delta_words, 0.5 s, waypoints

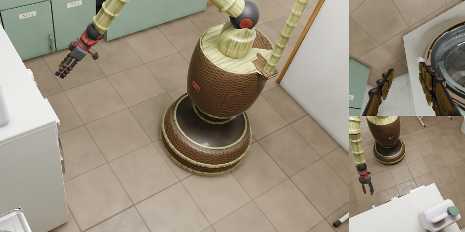R -328 1381 1333, -56 81 -14, 10 -10 -99, 55. Camera 1912, 12 77 62, 99 -16 0

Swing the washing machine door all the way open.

R left 44 down 3 near 19 tipaway 2 ccw 29 tipleft 7
